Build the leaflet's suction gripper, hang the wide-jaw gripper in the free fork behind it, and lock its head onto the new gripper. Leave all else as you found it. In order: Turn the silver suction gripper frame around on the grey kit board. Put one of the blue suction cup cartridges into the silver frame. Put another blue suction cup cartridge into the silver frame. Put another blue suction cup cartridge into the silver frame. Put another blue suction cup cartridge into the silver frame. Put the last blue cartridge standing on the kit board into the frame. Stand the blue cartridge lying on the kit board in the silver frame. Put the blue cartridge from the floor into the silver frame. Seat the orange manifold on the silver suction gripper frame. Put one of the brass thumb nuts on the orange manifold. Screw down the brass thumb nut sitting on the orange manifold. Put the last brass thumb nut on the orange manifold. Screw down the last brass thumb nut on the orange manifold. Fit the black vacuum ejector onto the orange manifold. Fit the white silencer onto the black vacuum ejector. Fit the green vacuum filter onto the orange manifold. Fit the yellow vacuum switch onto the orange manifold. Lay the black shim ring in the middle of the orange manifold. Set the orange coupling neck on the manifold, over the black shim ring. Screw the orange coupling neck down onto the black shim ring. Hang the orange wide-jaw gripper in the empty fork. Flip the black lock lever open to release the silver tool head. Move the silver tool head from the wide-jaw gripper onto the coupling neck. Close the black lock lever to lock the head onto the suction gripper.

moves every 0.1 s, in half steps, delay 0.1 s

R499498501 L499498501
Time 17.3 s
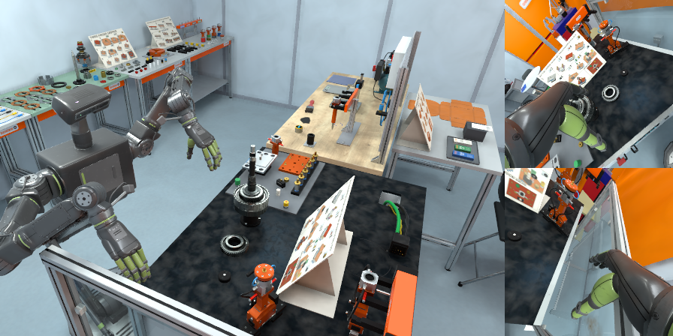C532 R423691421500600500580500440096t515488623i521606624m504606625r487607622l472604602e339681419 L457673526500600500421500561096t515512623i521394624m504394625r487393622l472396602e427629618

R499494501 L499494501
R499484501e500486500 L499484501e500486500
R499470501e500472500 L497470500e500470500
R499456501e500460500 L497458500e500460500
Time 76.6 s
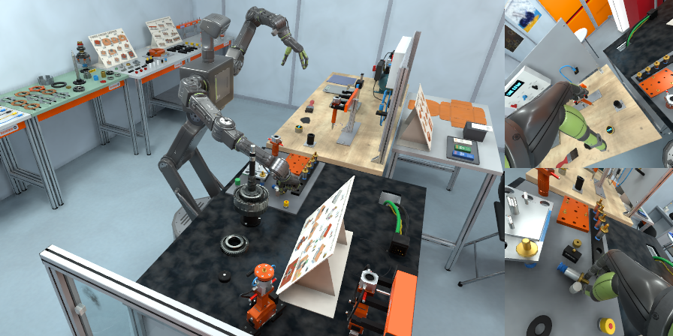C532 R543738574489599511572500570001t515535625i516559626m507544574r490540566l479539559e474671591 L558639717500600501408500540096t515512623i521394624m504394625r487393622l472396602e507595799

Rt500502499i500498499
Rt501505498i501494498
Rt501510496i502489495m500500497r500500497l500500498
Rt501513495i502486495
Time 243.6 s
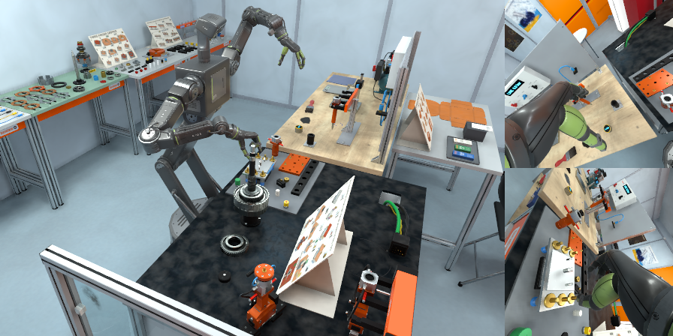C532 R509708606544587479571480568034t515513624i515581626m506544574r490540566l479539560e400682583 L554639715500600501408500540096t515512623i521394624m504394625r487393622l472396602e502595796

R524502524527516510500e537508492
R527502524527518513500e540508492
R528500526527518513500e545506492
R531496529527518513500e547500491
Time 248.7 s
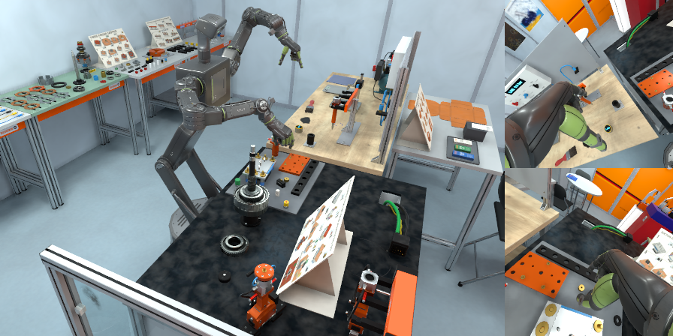C532 R542699612510598518591498458034t515513624i515581626m506544574r490540566l479539560e447651575 L555638717501600499407501538072t515512623i515394624m506456574r490460567l479461561e501596798

L525490560489486500500e481520535
L527492568486484500500e481530544
L529496575484480498500e484542549
L529504584482480501500e484552552
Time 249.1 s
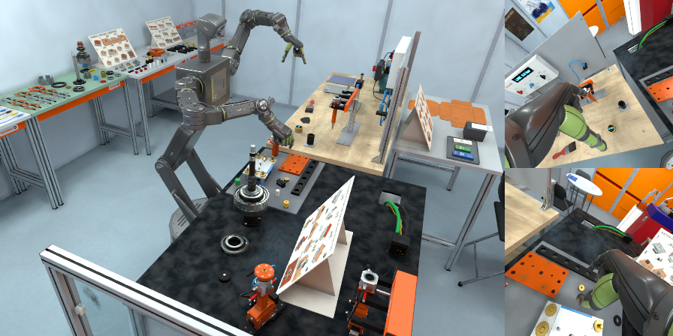C532 R542699613510598518591498458034t515513624i515581626m506544574r490540566l479539560e447650575 L560636728501600491404504528072t515512623i515394624m506456574r490460566l479461560e498601806

L529512587480480503500e484560552
L527522582479480504500e489568549
L526536575477482508500e494576545
L525548565476486510500e502586540
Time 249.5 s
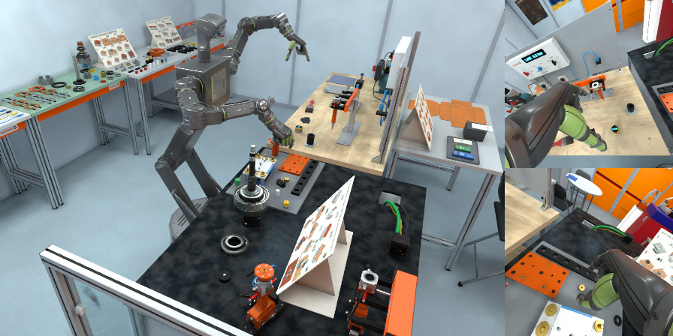C532 R542699613510598518591498458034t515513624i515581626m506544574r490540566l479539560e447650575 L567639745502597476401505512072t515512623i515394624m506456574r490460566l479461560e495615818

L525560548477490511500e512594533
L524568527479496512500e519592523
L523576503477500514500e532596510
L522578476480504514500e544594499
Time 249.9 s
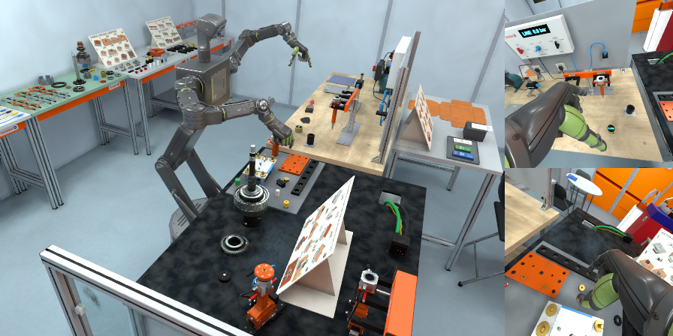C532 R542699613510598518591498458034t515513624i515581626m506544574r490540566l479539560e448651575 L573651756496591458400498504072t515512623i515394624m506456574r490460566l479461560e497635825

R496498499 L526584452483506514500e557594484
L532590433486506514500
L532594413490504513500e574582456
L530588393496506510500e571548447
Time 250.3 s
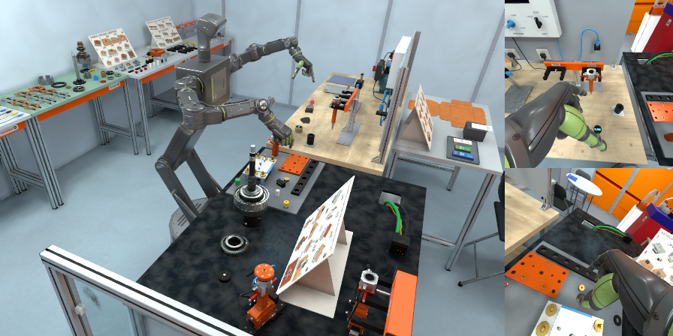C532 R542699613510598518591498458034t515513624i515581626m506544574r490540566l479539560e447650575 L579669747485583446401488509072t515512623i515394624m506456574r490460566l479461560e509658821

L522580373500508508500e577540436
L508570361504512504500e580542422
L499556361507514499500e575530416
L491544364509514494500e569516413
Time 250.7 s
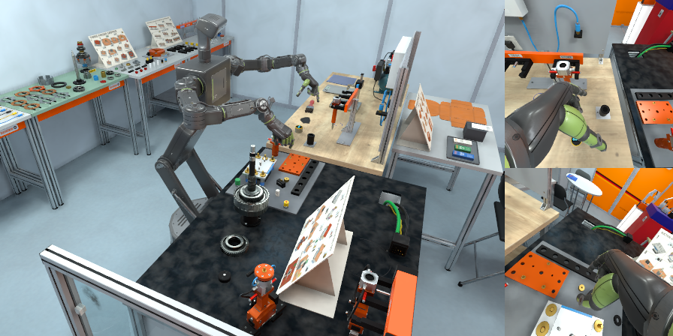C532 R542699613510598518591498458034t515513624i515581626m506544574r490540566l479539560e447651575 L584687722475581447403481516072t515512623i515394624m506456574r490460566l479461560e525668807

L483534368511516492500e562506412
L478528377513516487500e555496413
L475520388513516485500e548488414
L473516401514514483500e539484420
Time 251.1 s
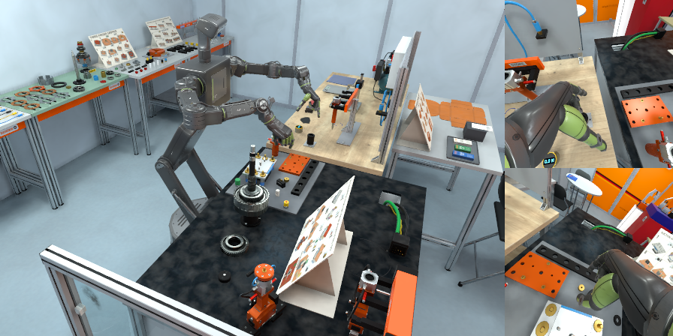C532 R542699613510598518591498458034t515513624i515581626m506544574r490540566l479539560e447650575 L581696693474586457405484526072t515512623i515394624m506456574r490460566l479461560e539669789

L473510412513514482500e532478427
L474508425512514483500e526476430
L478506437510512485500e519480442
L482502450507508485500e513482454
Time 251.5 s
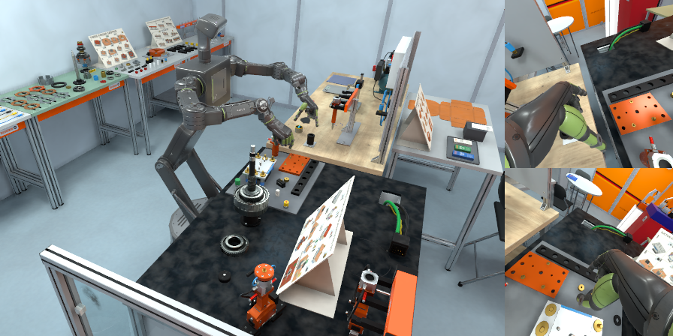C532 R542699612510598518591498458034t515513624i515581626m506544574r490540566l479539560e447650575 L576700674480593468407492535072t515512623i515394624m506456574r490460566l479461560e546665773

L484500463507506487500e510482459
L488500473504506490500e508484468
L493500484503504494500
L496496496
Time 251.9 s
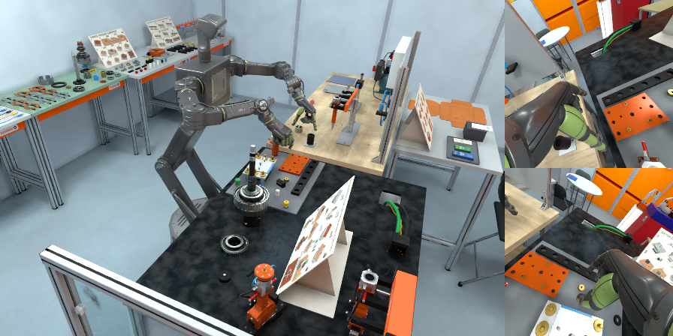C532 R542699612510598518591499458034t515513624i515581626m506544574r490540566l479539560e447651575 L573701665487596474409499541072t515512623i515394624m506456574r490460566l479461560e548661764

hold
hold
hold
L499498501
hold
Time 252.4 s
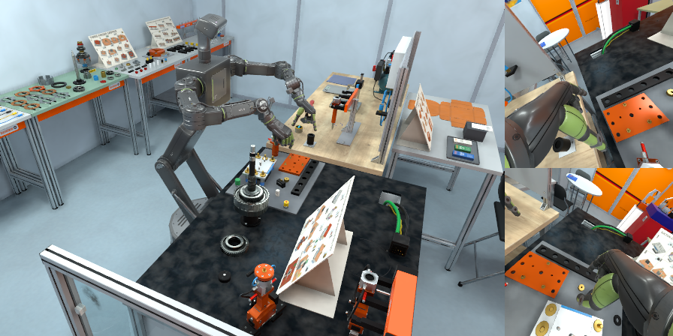C532 R542699612510598518591498458034t515513624i515581626m506544574r490540566l479539560e447651575 L573701664488596475409499541072t515512623i515394624m506456574r490460566l479461560e548661763

L497498503
hold
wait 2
R513512507 L499516501t500489502i500511502
R525532512 L499532501
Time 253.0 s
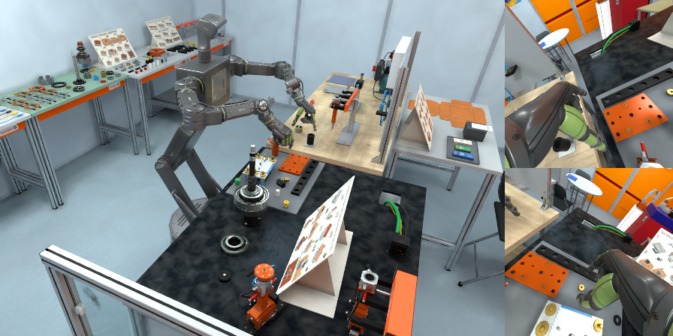C532 R542699612510598518591498458034t515513624i515581626m506544574r490540566l479539560e447651575 L573701664488596475409499541072t515512623i515394624m506456574r490460566l479461560e548661763

R532560513 L499526501t500487501i500513501
R532580513499500501500e539534515 L500512503500500497500t500490500i500511500
R522590512e534538515 L497522503t500491499i500510499
R513588507500500500500e522538512 L497540503t500491499i500509499
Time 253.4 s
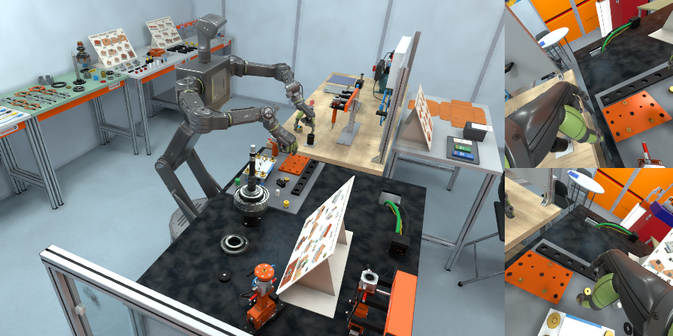C532 R549711615509598518591499459034t515513624i515581626m506544574r490540566l479539560e455656578 L573706664489596475409500541048t515497625i515411626m506456574r490460566l479461560e548663763

R504574504e514532509 L497552503t500497500i500505500
R500550503500500500500 L499550501t500496500
R499524501 L499550501t500495500i500505500l500500499
L497552503t501481498i501519497m500500498r500500498l500500498
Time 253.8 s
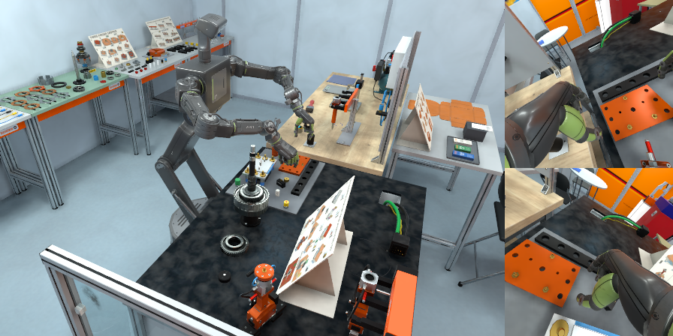C532 R551727615508598518591500459034t515513624i515581626m506544574r490540566l479539560e458662579 L573716664489596475409500541037t515490624i515419625m506456574r490460566l479461560e547668763

L497548503t500495500i500506500m500500499r500500499l500500499
L499540501t499504500i499494500m500500501r500500501l500500501
L499524501t499509501r500500501l500500501
Li500493500m500500501
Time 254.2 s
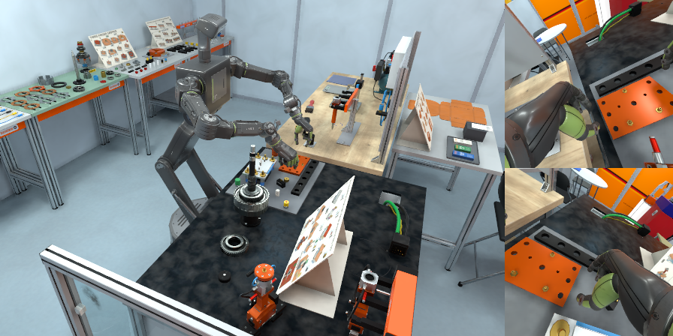C532 R551728615508598518591500459034t515513624i515581626m506544574r490540566l479539560e458663580 L573726664489596475409500541021t516479624i516429625m506456573r490460565l479461559e546674763

hold
hold
hold
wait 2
R499514504 L500514500500502500500
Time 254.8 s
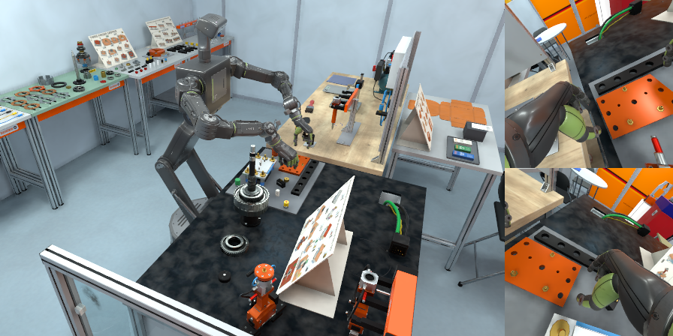C532 R551728615508598518591500459034t515513624i515581626m506544574r490540566l479539560e458663580 L573728664489596475409500541034t515487625i515420625m506456575r490460566l479461560e545675763

R501528507 L500530497
R503536509 L497538494501502499500e497514489
R501534507501500499500 L497536494501502499500
R498528507 L497528497500502500500
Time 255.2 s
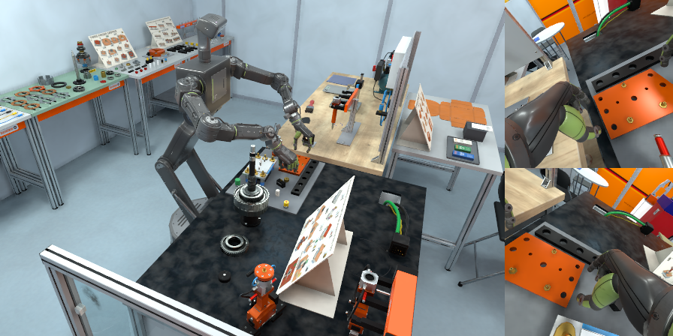C532 R551734616508598519591500459034t515513624i515581626m506544574r490540566l479539560e459666581 L573735663489596476410500543034t515487625i515420625m506456575r490460566l479461560e545677761

R499520504 L497522500
R499516504 L497516500
R500514506 L496514499
L496508499
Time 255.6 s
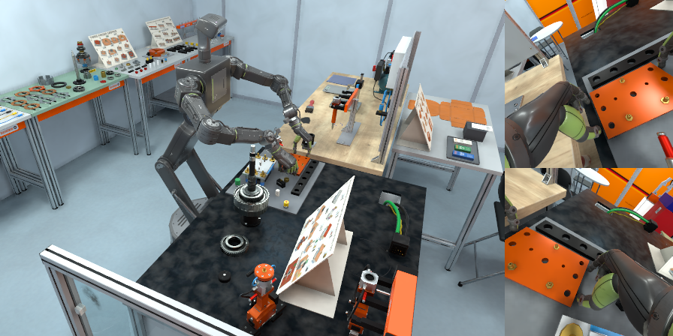C532 R551739617509598519591500459034t515513624i515581626m506544574r490540566l479539560e460669582 L573740663489596476410500543034t515487625i515420625m506456575r490460566l479461560e544680760

L497502500
R497502503
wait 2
R500502508 L496498496
R504500516 L494500489
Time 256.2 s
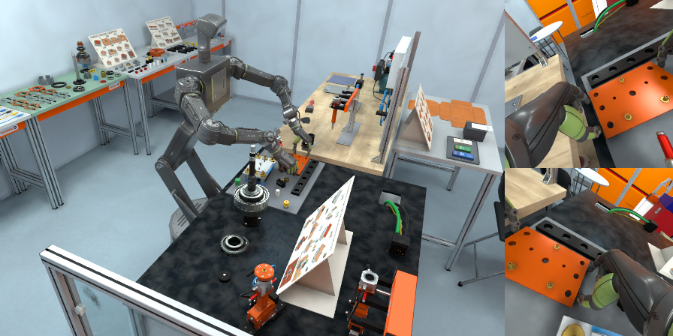C532 R552740617509598519591499459033t515513624i515580625m506544574r490540566l479539560e460670582 L572741662489596476410500543034t515487625i515420625m506456575r490460566l479461560e544680760

R505500520i500501500 L492500486
R505500520 L492500486
R507500524 L489500480i500499501
R510500527t504500501i502500500 L486500477t504498500i501499501
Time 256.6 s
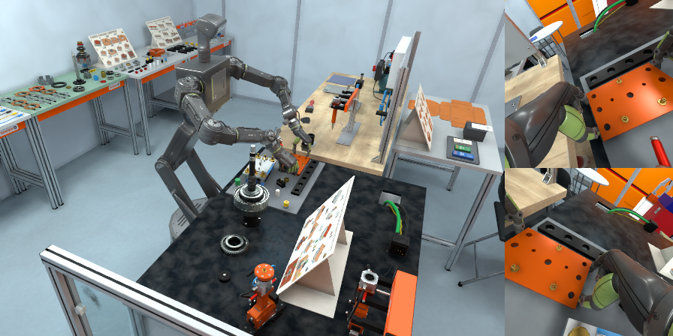C532 R552740619509598518591500458034t512513624i513581625m506544574r490540566l479539560e462670583 L572740661489597476409500542034t512488624i514421625m506456575r490460566l479461560e544681758

R510500527t506500501i503500500 Lt506498500i502498501
Rt507500501 Lt507497500i503498501
Rt509500501i504500501
Lt508496500i503497501
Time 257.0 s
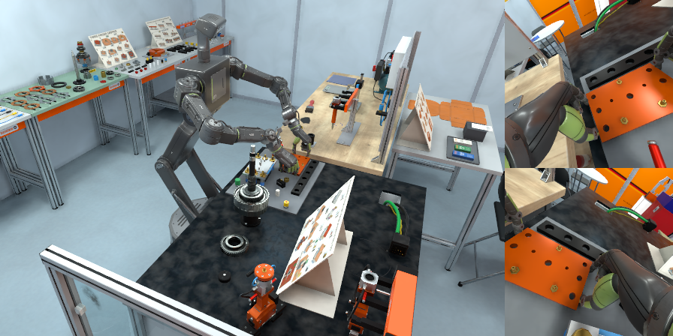C532 R553740619508598517590500456034t510513624i513580625m506544574r490540566l479539560e463670583 L572740660490597477409500541035t511489624i513421625m506457574r490460566l479461560e544681756

Rt510501501 Lt509496500i504497500
Rt511501500i505501500
Rt512501500 Lt510495500i504496500
Rt513501500i506501500 L486500480t511495501i505497501
R507498527i506501501 L486498480t512495500
R507488530t514502500 L485488479i506497501
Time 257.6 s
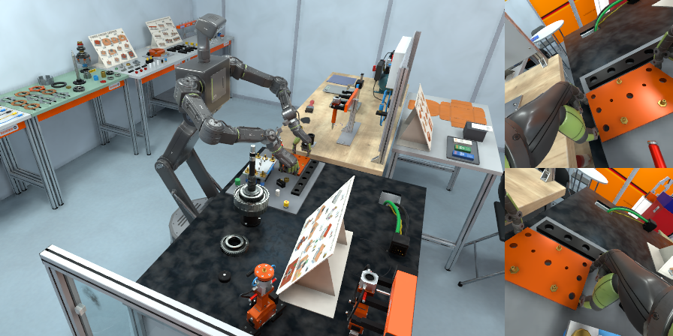C532 R553740619508598517590500457034t511513624i514580625m506544574r490540566l479539560e463670583 L572740660490597478409500541034t511488624i513420625m506457574r490460566l479461560e544681756

R508476531 L483476477t513495500
R509466533t514501500i506500501e510482502 L483466477i506498501
R507460533 L479462478t514498501i506500501
R504470533i506498501 L478468477t515499501i506501501
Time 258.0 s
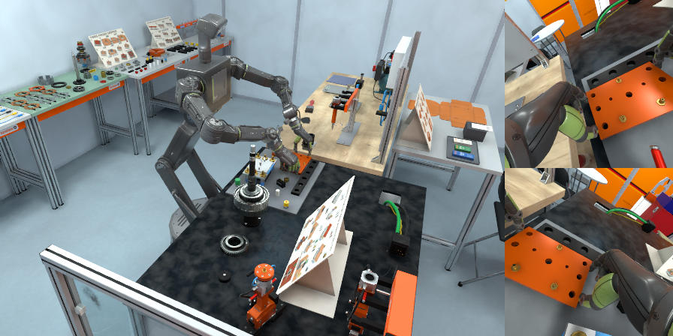C532 R553738619508598517590500456033t513515624i514582625m506544574r490540566l479539560e463669583 L573739660490597478409499541032t511484624i514417625m506457574r490460566l479461560e544680757

R504482533t514499501 L478480477i506502501
Rt515498500i506497500 Lt516500500i506503500
Rt515498500 Lt517501499i506503500
Ri506497500 Lt518501499i506504500
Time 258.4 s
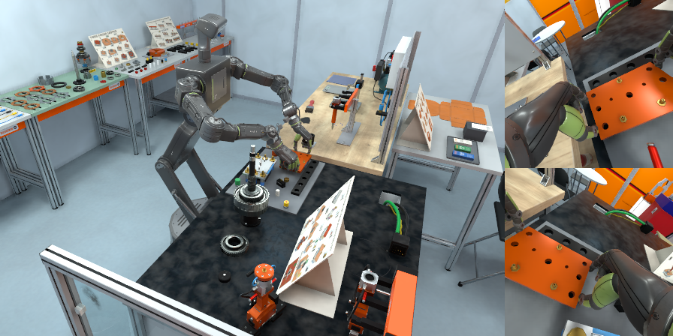C532 R553735619508598517590500456033t513514624i514581625m506544574r490540566l479539560e463667582 L572736661490597478409500541032t512485624i515417625m506457574r490460566l479461560e545679757

Rt515499500
R507486533t516499500 L479486476t518500500
R507476533i506497501 L479476476t519500500i506503501e504490487
R505464531 L479464476e507480490
R507452530t516500500 L479452476t519499500e507480490
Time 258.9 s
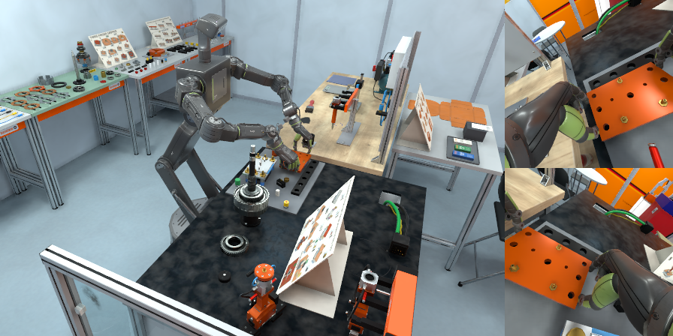C532 R553734619508598517590500456034t514513624i515581625m506544574r490540566l479539560e462667582 L573735661490597478409500541034t513487624i515419625m506457574r490460566l479461560e545678757

R508442531t516500500i506497500 L479442476i505503500
R507428533 L479426478t519498500
R504412530t517501500 L478412477t519498499i504502500
R493410518504492496500t517501499e493456493 L465408467t519498499
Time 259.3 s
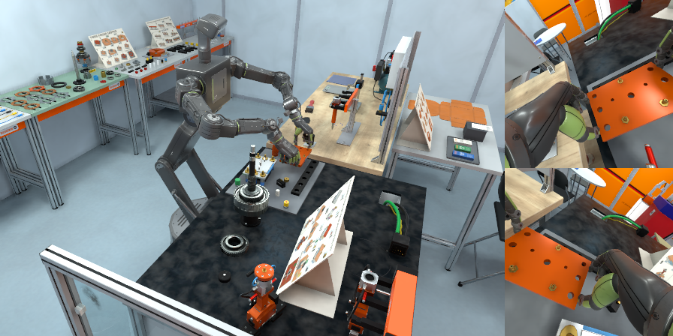C532 R553724618508598517590500456034t514512625i516580626m506544574r490540566l479539560e461662581 L573725661490597478409500541034t514488625i516420626m506457574r490460566l479461560e547673758

R479416504i505498500 L448416455494502503500
R463440488506490497500 L427438442494500503500
R451466475506486497500 L412462432494498503500t520497499e502488434
R444486468506486497500 L406480427496496501500i504502500e498496424
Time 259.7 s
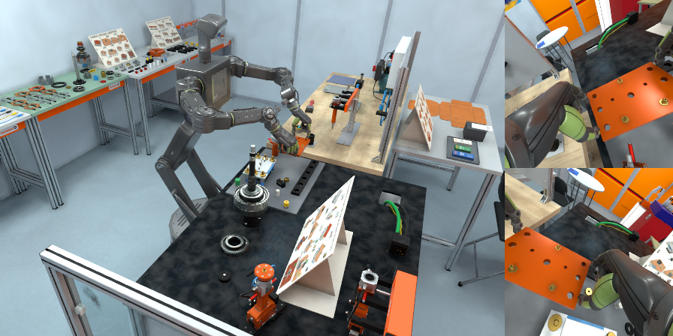C532 R547710614508598517591500459034t515512624i516580625m506544574r490540566l479539560e454655577 L566711657490597478408500540034t514487624i516420626m506457574r490460566l479461560e548667754

R444494468506488497500t516502499i504498500 L406490427496496501500e493506415
R445504475 L413500431e488512419
R449510482t517502500 L422506437e487512429
R463508494 L437504450e487510443
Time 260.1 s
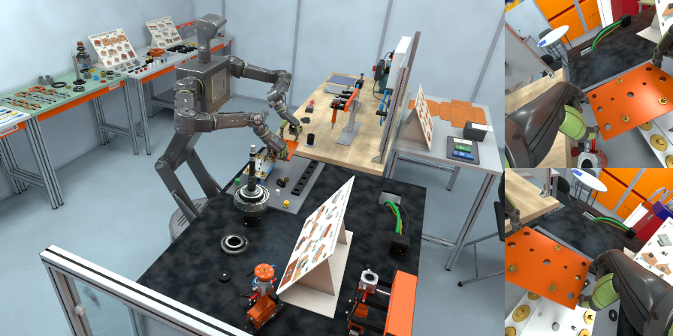C532 R536710602507598518593500463034t514512624i516580625m506544574r490540566l479539560e436654573 L552710646491597478406500535034t515487624i515419625m506457574r490460566l479461560e547667740

R477504505 L452502460i504502500e489506457
R493498518t518503500i503499501 L469498471i503503500e492506472
R502496525 Le496502484
L483490483
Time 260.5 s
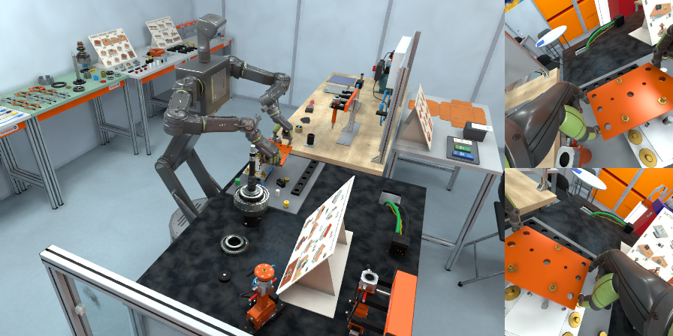C532 R527713596507598518593500464034t514512624i516580625m506544574r490540566l479539560e428655572 L543713640492597478406500535034t515487624i515419625m506457574r490460566l479461560e545668734

Ri503499500 L483490483493502501500t518497499
Rt518503499
hold
Ri502499500 Lt517497499
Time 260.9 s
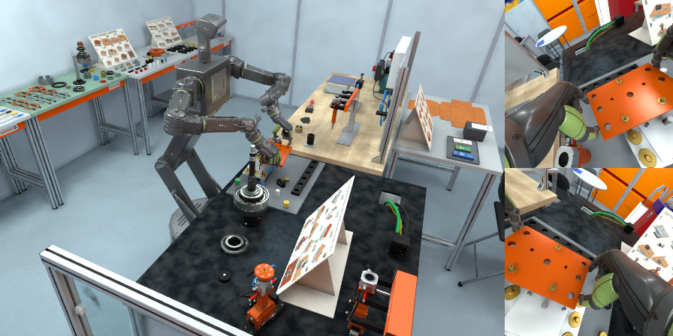C532 R527714596506598518593500464034t514513625i516580626m506544574r490540566l479539560e428655572 L543713640492597478406500535034t515487624i515420625m506457574r490460566l479461560e545668733

hold
R504490527 L482488484i504503501
R493490524 L471488481
R477488519503498500500 L454490478493504504500
R457488516 L437492475t516497499
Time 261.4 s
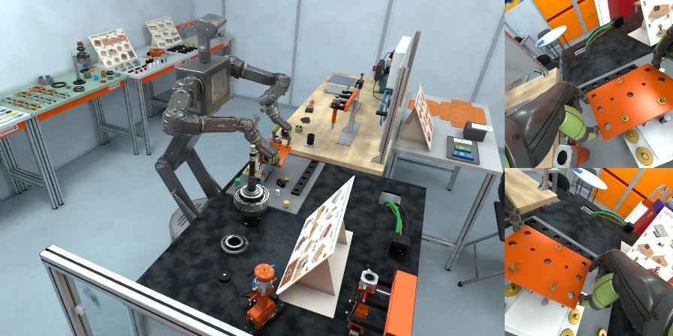C532 R525713595506598518593501464034t514513624i515581625m506544574r490540566l479539560e427655572 L541713639491597478406500535034t515487624i515419626m506457574r490460566l479461560e545668733

R446490513501498499500 L425490472493504504500
R449494513503500500500i503498500 L428492472493504504500
R459496515503500500500 L437496475493504504500i505504500
R471500517 L451502478
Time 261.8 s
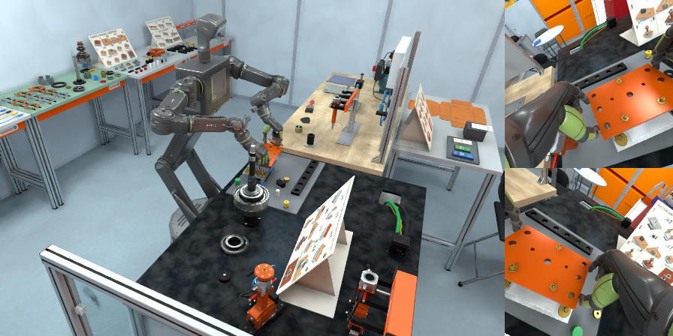C532 R513713593505598517593502464034t514513624i515580625m506544574r490540566l479539560e416655573 L530713637490597477407499536033t515486624i515419626m506457574r490460566l479461560e543670728

R481504518t518503499 L458502480
R491502523 L469498483t515497500i505504500
hold
hold
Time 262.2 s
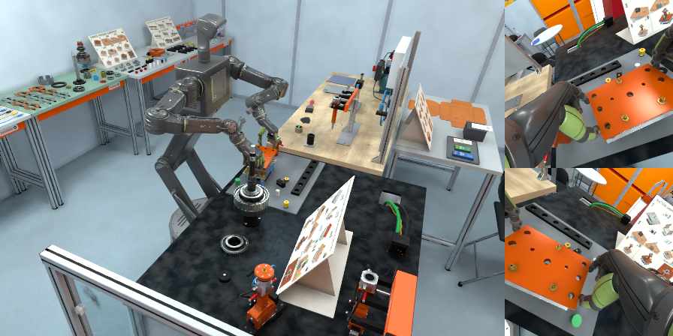C532 R509715591504598517593502464034t514513624i515580625m506544574r490540566l479539560e410655574 L525715635489597476407499536034t515486624i515419625m506457574r490460566l479461560e542672725

Li505505500
Rt518504499 Lt515498500
Lt514498500
Ri503499500
hold
R508492526i503500500 L486492486
R508494526501498499500 L486496488
R508498526t518504500 L486500488491504503500t513498500
R508502526 L486500488
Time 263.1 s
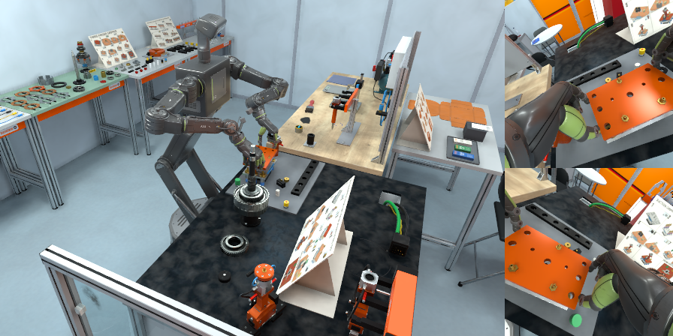C532 R509715592504599517593502464034t514513624i515580625m506544574r490540566l479539560e410655574 L525715636489597476407498536033t515486625i515419625m506457574r490460566l479461560e542673725

R507502524503498497500 L485500487
R507502524 L485500487
R507502524t518504499i503499501 L486500486t512498499i505506499
Ri502499501 L486498486
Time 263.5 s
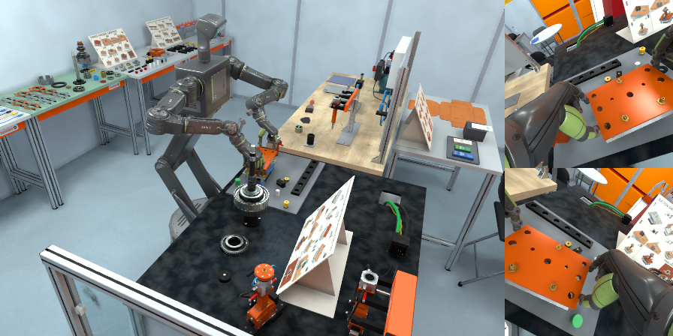C532 R509717592504599516593502464034t514513624i515580625m506544574r490540566l479539560e411655574 L525717636489596475407498536033t515486625i515419625m506457574r490460566l479461560e541674725

Li505506500e496496487
hold
R508498523
Rt517505499 Lt511498500
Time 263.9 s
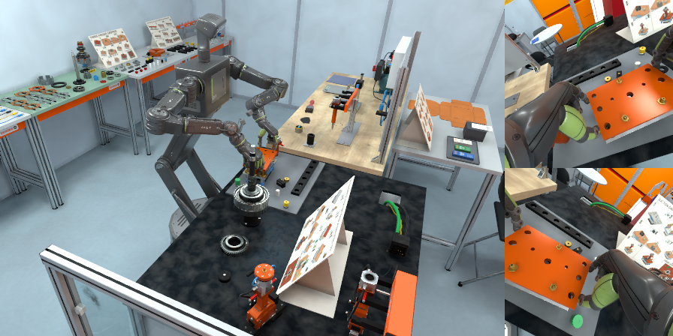C532 R509718592504599516593502464034t514513624i515580626m506544574r490540566l479539560e411655574 L525718636489596475407498536034t515487624i515420625m506457574r490460566l479461560e542673725

Ri503500500
hold
Li505506501
hold
Rt517506500i503501501
R508496523 L486496486
R507496521 L485496484t510497501
R504498521i503500500 L483496486i505505500
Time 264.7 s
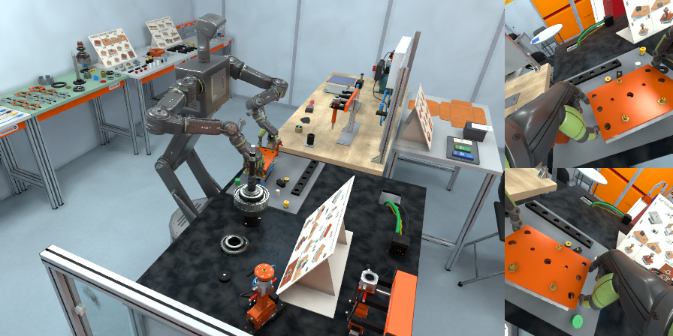C532 R509718592504599516593502464034t514513624i515580626m506544574r490540566l479539560e411655574 L525718636489596475407499536034t515487624i515420626m506457574r490460566l479461560e542673725

L482496487
R504498524
R505496526i503500500 L483496488i505505500
R507496527 L485496490
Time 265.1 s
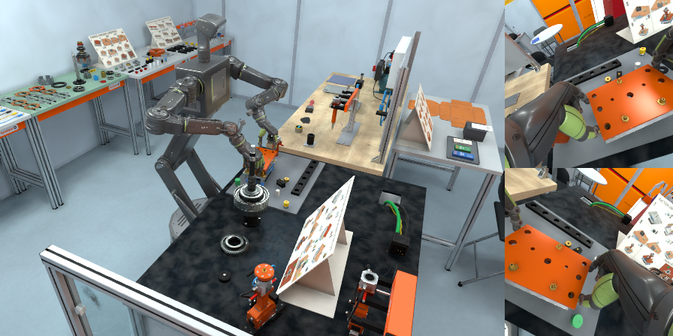C532 R509718592504599516593502464033t514514625i515581626m506544574r490540566l479539560e411655574 L525718636489596475407499536033t514486625i515420626m506457574r490460566l479461560e541673725

R510496524 L487496490
R510496524 L489496489
L487496487t509498499
R507496524 L485496487
hold
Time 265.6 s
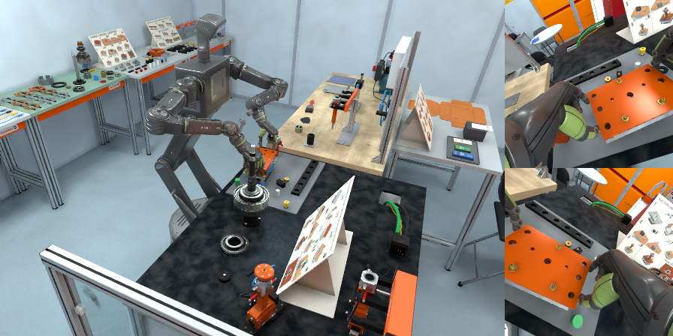C532 R509718592504599516593502464033t514514625i515580625m506544574r490540566l479539560e411655574 L525718636489596475407499536033t515486624i515420625m506457574r490460566l479461560e542674726

L485496487t509498500
Rt516505499
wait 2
R510496521 L487496487
L489496486
R510496521
R508496520 L487496484
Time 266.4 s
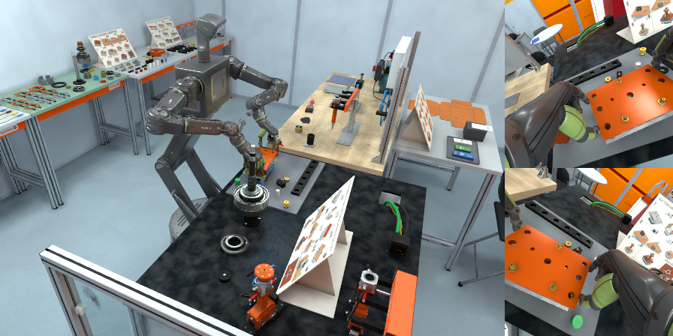C532 R509718591504599516593502464033t514513624i515580625m506544574r490540566l479539560e411655574 L525718635489596475407499536033t515487624i515420625m506457574r490460566l479461560e542674725

R505496520 L485496484
R503496520 L482496484
L479496487t509498500
R503496523 L478496488
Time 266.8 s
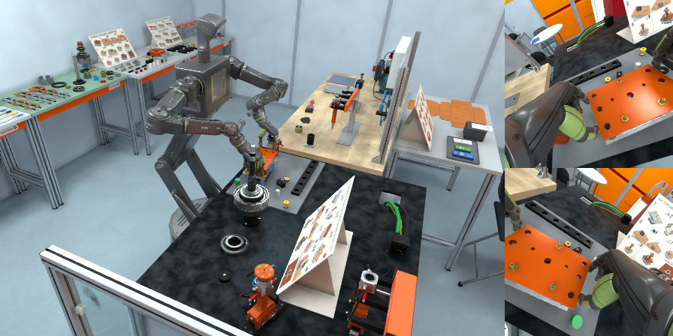C532 R509718591504599516593502464033t514514624i515581625m506544574r490540566l479539560e411655574 L525718635489596475407499535033t514486624i515420625m506457574r490460566l479461560e541674725

R501496524 L479496490i506506500
R501498527 L480496491
R504498527 L482496493
R505496528i502498501 L482496493t509500501
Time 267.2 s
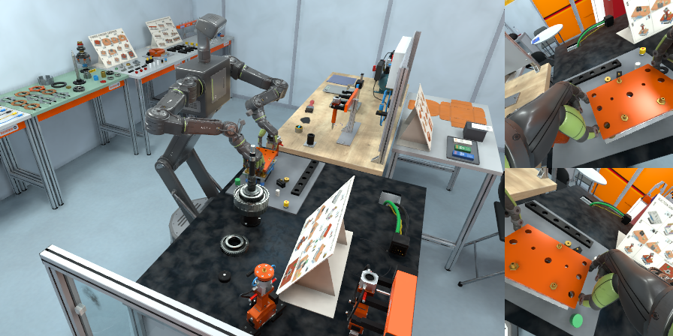C532 R509718591504599516593502464033t514515624i515582625m506544574r490540566l479539560e410655574 L525718635489596475406499535032t514485624i515418625m506457574r490460566l479461560e541674725

R508496528t515503500 L485496493t508501501i505508500
R511496528 L487496493i505509500
R511496526i503498500 L490496490t509502500
R511494523i503498500 L490494487
